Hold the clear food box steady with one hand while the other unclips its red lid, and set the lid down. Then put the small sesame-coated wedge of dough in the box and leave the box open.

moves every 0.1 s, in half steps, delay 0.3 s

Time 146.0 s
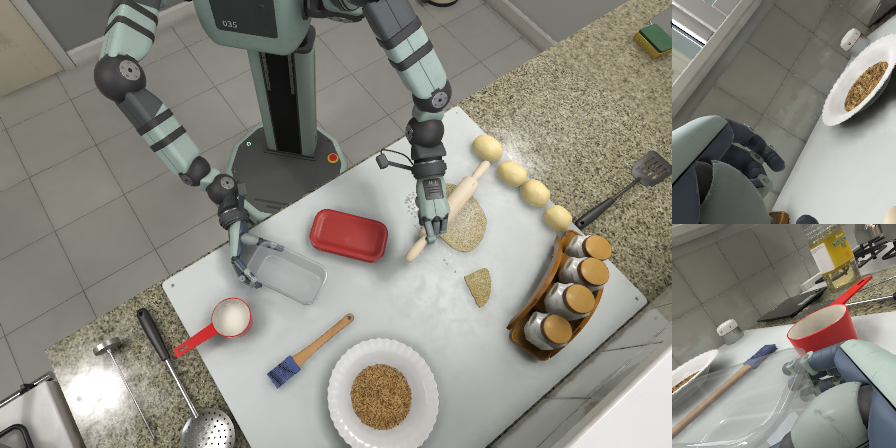C568 R472711312586518452452500412078t513494604i517587605m504581606r490580603e401662393 L554690321512590457492544590024t513489591i514440591m505464562r491466556e516605394

L585516479513484506500t501497500i500499500
L571514481510486507500t500499500i500501500
L562512485508488506500t501494499i501505498m500500498r500500498
L550510488507492505500t500498500i500499500m499500500r499500500
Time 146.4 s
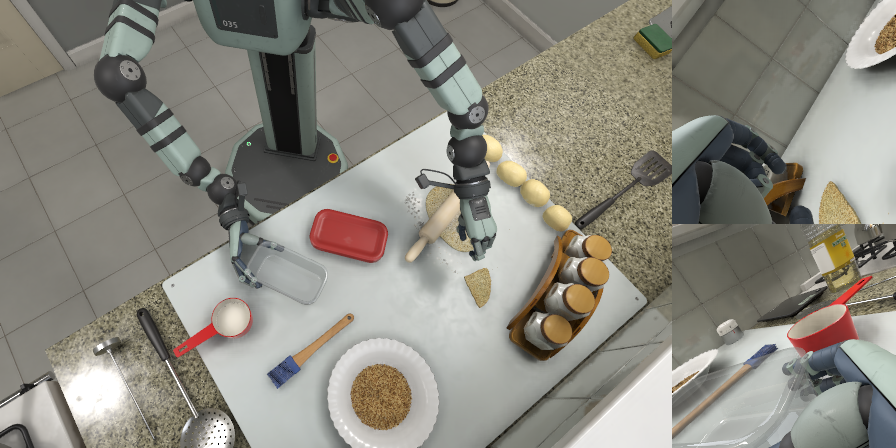C568 R472711312586518452452500412078t513494604i517587605m504581606r490580603e401662393 L576694315510595470476532592019t513484590i514442591m505464562r492466555e527612391

L538506490505494503500
L519502497502496501500
hold
hold
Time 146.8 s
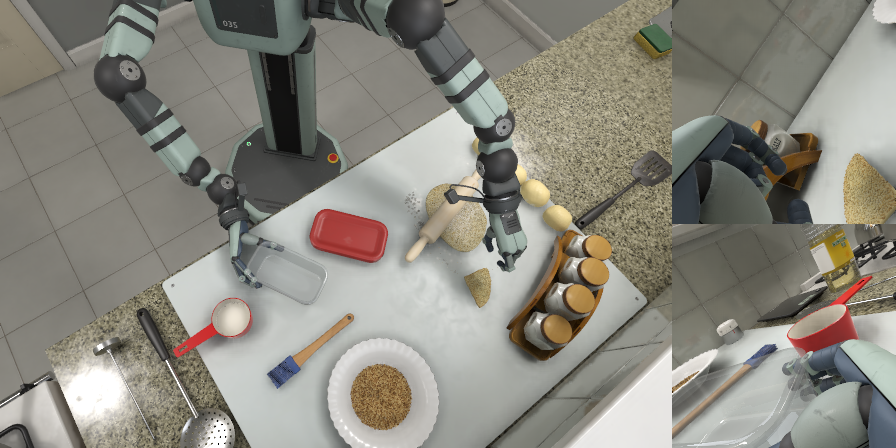C568 R472711312586518452452500412078t513494604i517587605m504581606r490580603e401662393 L589697311508597477468525591014t514480590i514443590m505464561r492466555e537619389

hold
L490516498508498503500
L482536495517498507500
L477550491523498509500
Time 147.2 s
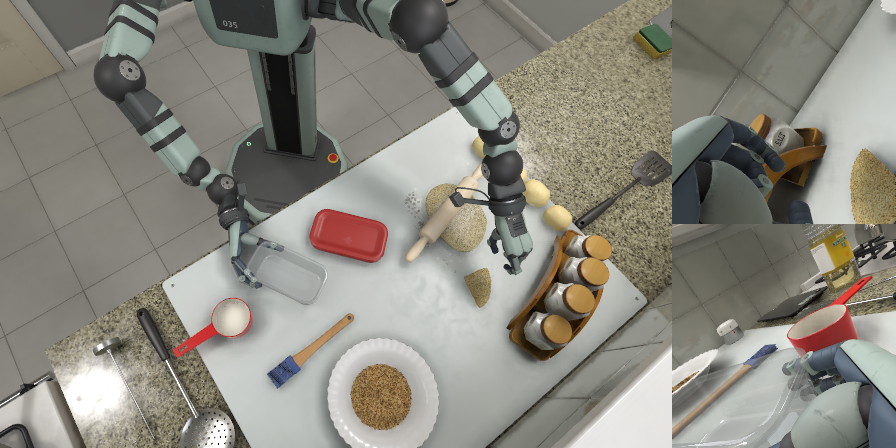C568 R472711312586517453452500412078t513494604i517587605m504581606r490580603e401662393 L590698311508597477467524591016t514481590i514440591m505464562r491466555e539621389

L479554492523498509500
L482550495515498506500
L488544499
L493534503
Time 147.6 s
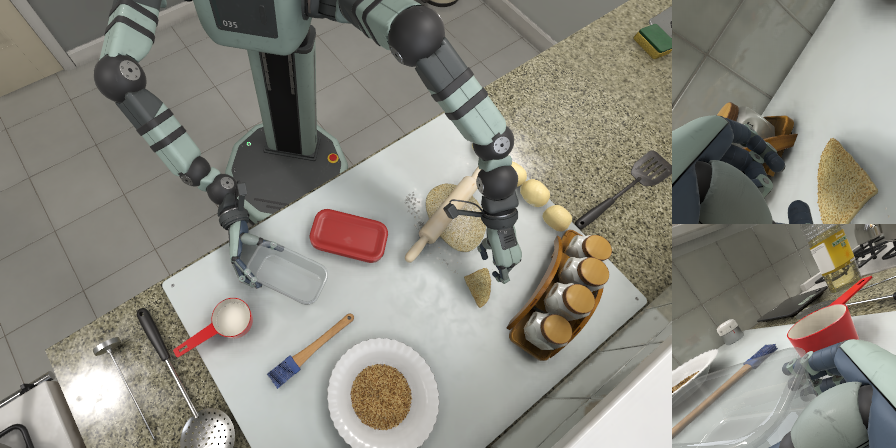C568 R472711312586518453452500412078t513494604i517587605m504581606r490581603e401662393 L587707309503600491464510593016t514481590i514440591m505464562r491466555e539626386

L498524503
L499512502
hold
L498498503
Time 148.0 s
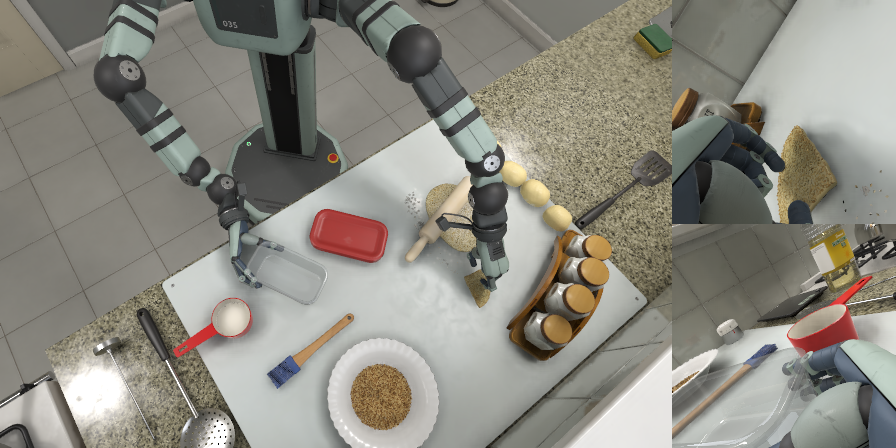C568 R472711312586518453452500412078t513494604i517587605m504581606r490581603e401662393 L585716309501600495464505593016t514481590i514440591m505464562r491466555e539633383

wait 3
L498500503
L498504503
L499508502
L497510500
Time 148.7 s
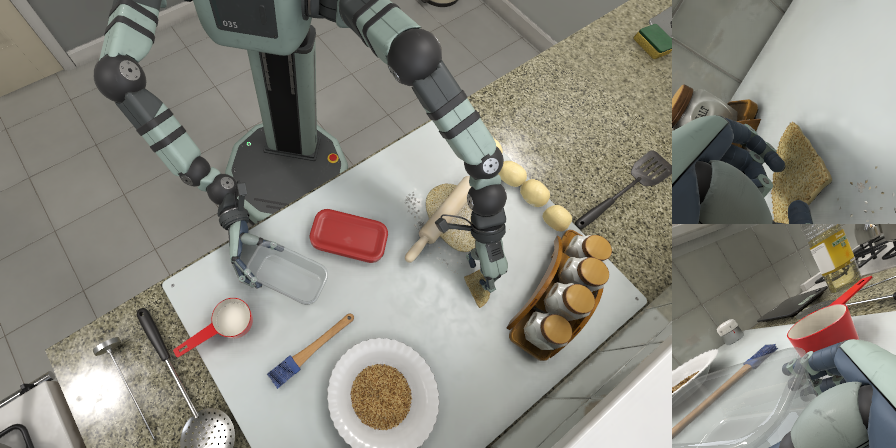C568 R472711312586518453452500412078t513494604i517587605m504581606r490581603e401662393 L585717309502600495464505593016t514481590i514440591m505464562r491466555e539634383

L496510502
L498508503
L499508502
L499508502
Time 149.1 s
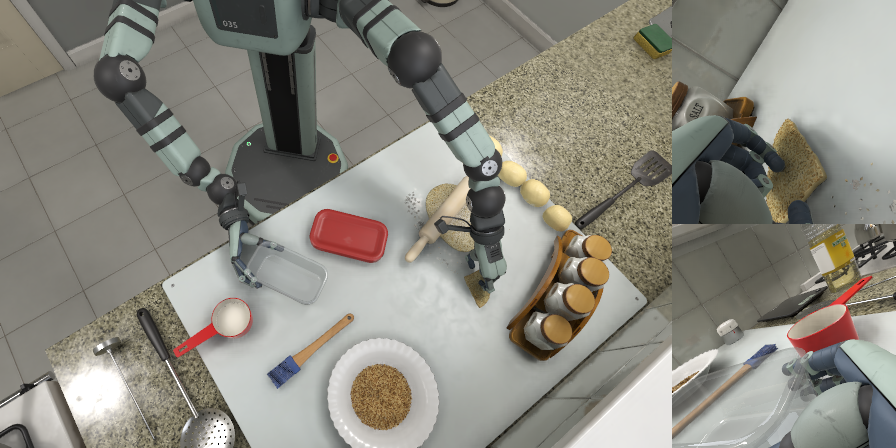C568 R472711312586518453452500412078t513494604i517587605m504581606r490581603e401662393 L585719309501600495464505593016t514481590i514440591m505464562r491466555e539635382

Rt497516502i501496501m499494500r500496501 L498510503
R499498502500500500500 L498496503
Li500500501
hold
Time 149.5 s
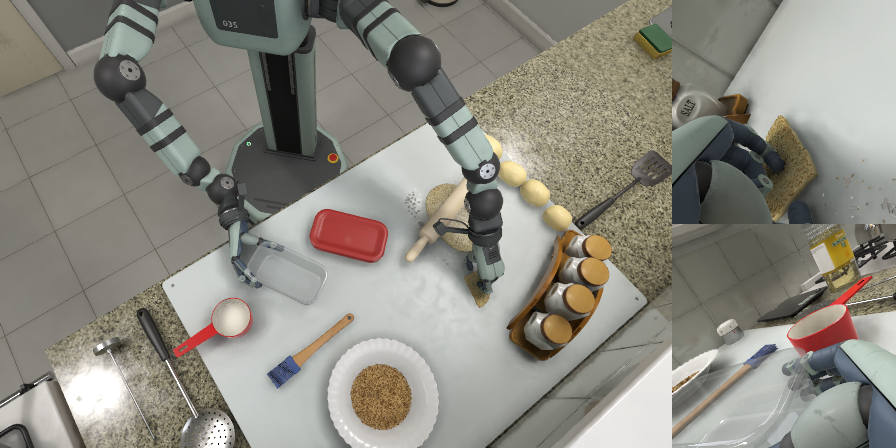C568 R472711312586518453452500412078t513494604i517587605m504581606r490581603e401662393 L585721309502600495464505593016t514481590i514440591m505464562r491466555e540637382

hold
R498498503r500498500 Li499499501
hold
Lt501499500i500501501
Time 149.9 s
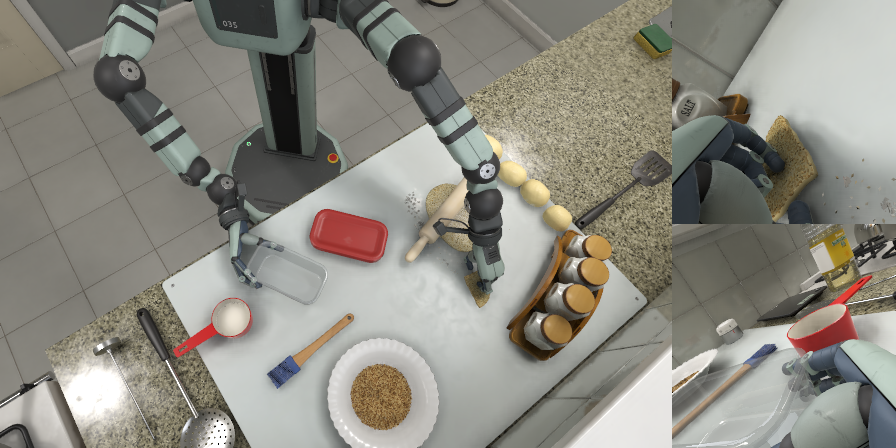C568 R472711312586518453452501412077t513494604i517587605m503581606r490580603e401662393 L585721309502600495464505593016t514481590i514441591m505464562r491466555e540637382

Lt501495500i501505500
hold
Li500505500
Lt500498500i500505500
Li500505500
Lt500498500i501505500
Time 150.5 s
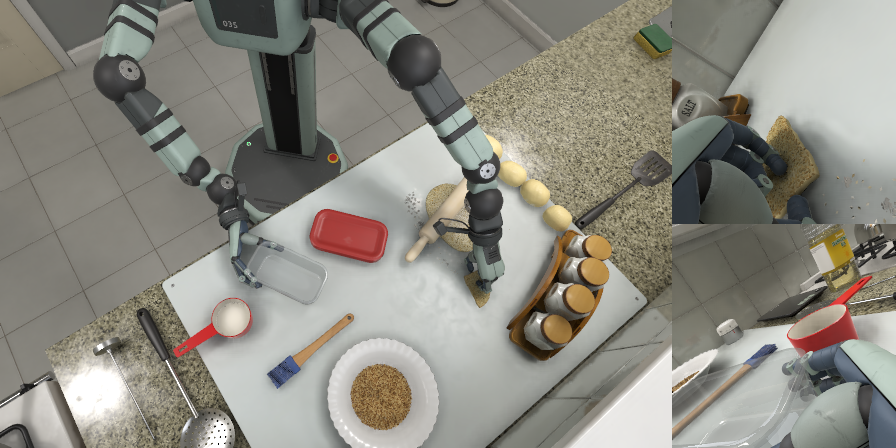C568 R472710312586518453452500412077t512494604i517587605m503581606r490581603e401662393 L585721309502600495464505593010t514477590i515444592m505464562r491466555e540637382

Lt500497500i501505500
L498500503t500497500i501506500
Lt500497500i500506500
Lt500497500i500506500
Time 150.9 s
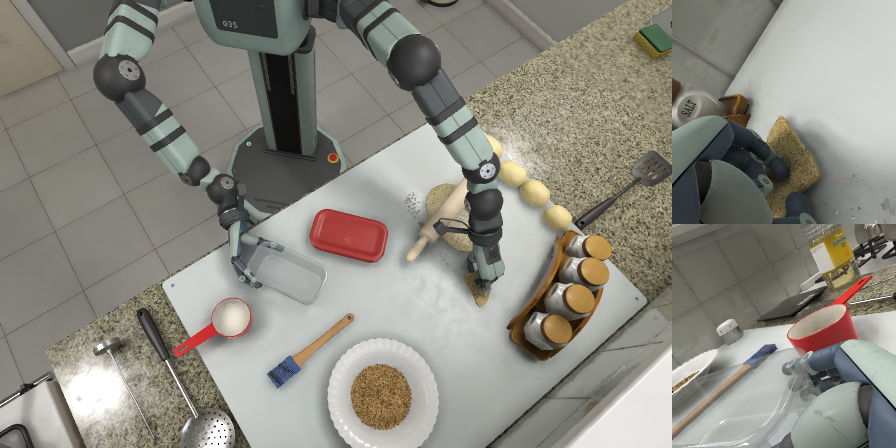C568 R472710312586518453452500412077t512494604i517587605m503581606r490581603e401662393 L585721309502600495464505593006t514475591i515448592m505464562r491466555e540637382

L498498503i501506499
Lt500496500i501506499
Li501506498
Lt500495499i501505498
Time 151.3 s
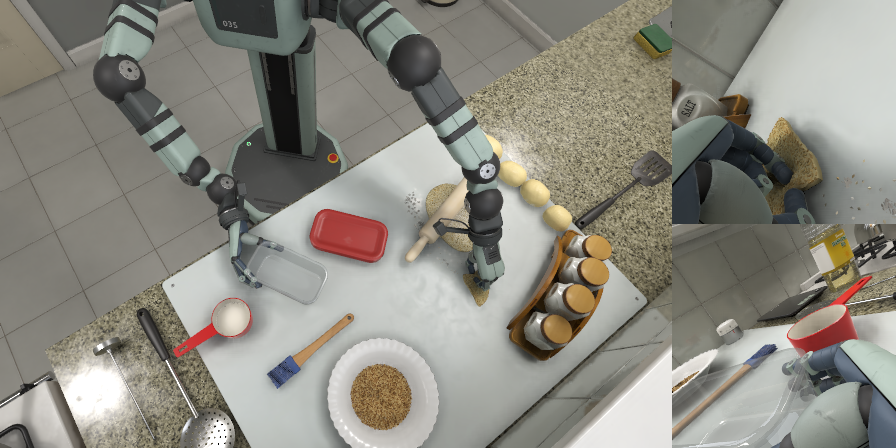C568 R472710312586518453452500412077t512494604i517587605m503581606r490581603e401662393 L585721309502600495464505593001t515472591i515453593m505464562r491466555e540637382

Lt500495499i500501499
Lt500495499
Lt500499499i500502499
Lt501498498i501504498m500500498r500500498
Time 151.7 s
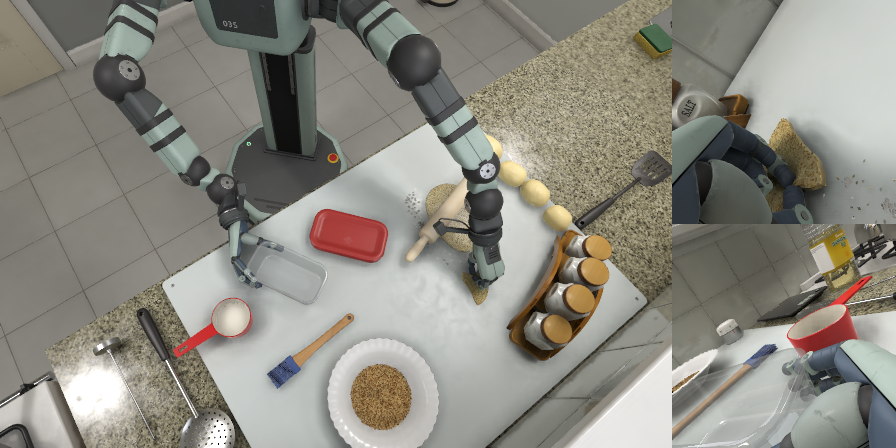C568 R472710312586518453452500412077t512494604i517587605m503581606r490581603e401662393 L585721309502600495464505593000t514469591i516456592m505464562r491466555e540637382

hold
Lm500500497r500500497
hold
Lm500500498r500499498
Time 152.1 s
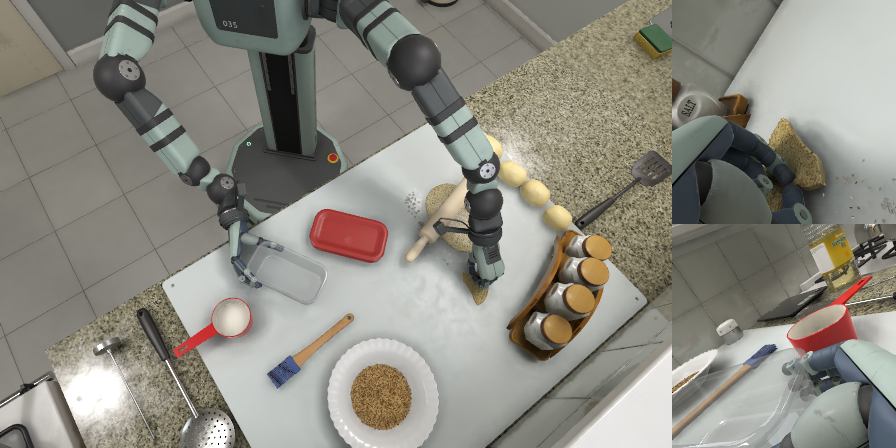C568 R472710312586518453452500412077t512494604i517587605m503581606r490581603e401662393 L585721309502600495464505593000t515469591i516456592m505464561r491466554e540637382

hold
L498494503m500500499
L498488503
L498480503
L498474503
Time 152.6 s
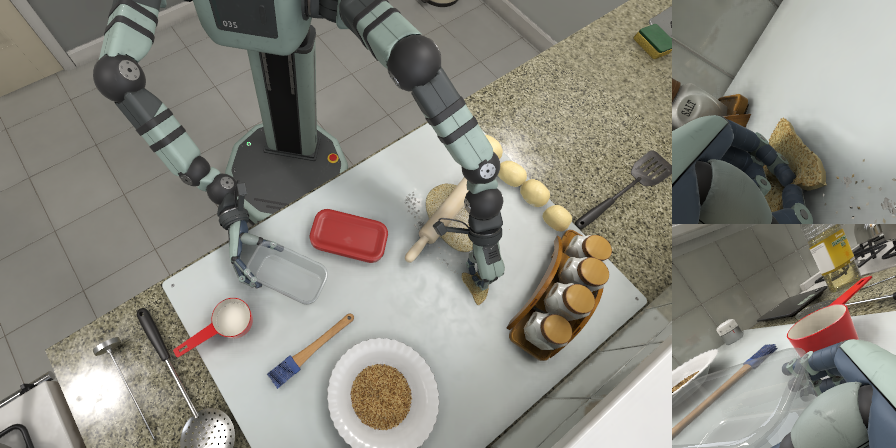C568 R472710312586518453452500412077t512494604i517587605m503581606r490581603e401662393 L585721309502600495464505593000t515469591i517456592m505464558r491465552e540637382

L498466503
L498458503
L499444502501506498500
L499434502501512498500
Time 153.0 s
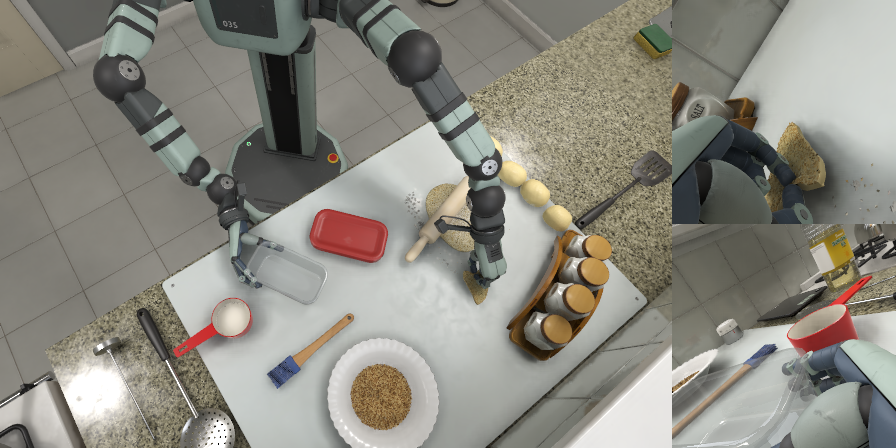C568 R472710312586518453452500412077t512494604i517587605m503581606r490581603e401662393 L585718309502600495464505593000t515469591i517456592m505464558r491465551e539634383

L498426503500522500500
L499424504500530500500
L498450506500522500500
L498480503
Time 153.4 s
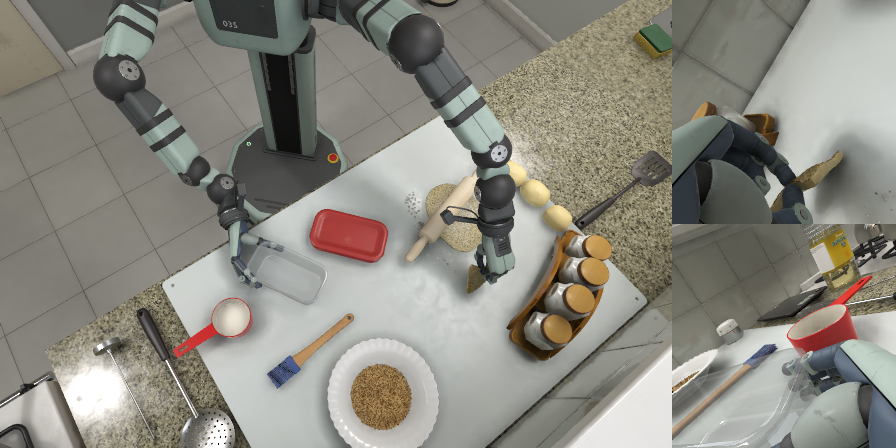C568 R472710312586518453452500412077t512494604i517587605m503581606r490581603e401662393 L585707309502600496468505595000t515469591i517456592m505464558r491465551e539628385

hold
hold
hold
hold
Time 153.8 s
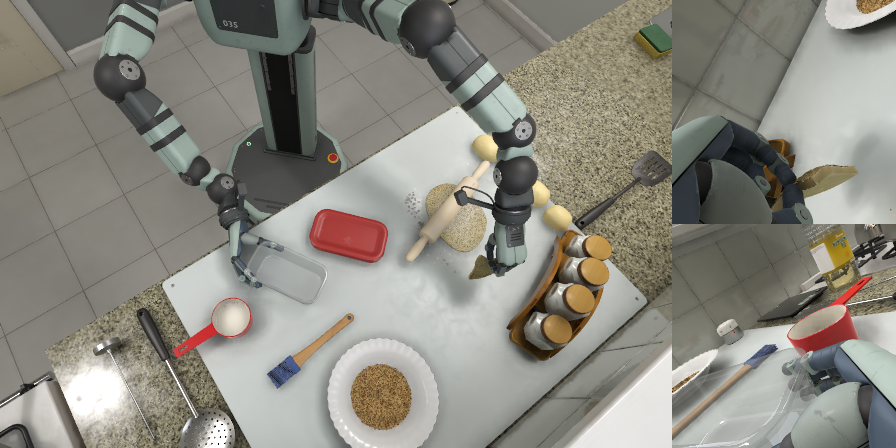C568 R472710312586518453452500412077t512494604i517587605m503581606r490581603e401662393 L585696309501600495482505598000t515469591i517456592m505464558r491465551e543624389

hold
Rt499515502i500496501m501494500r500496500
hold
hold
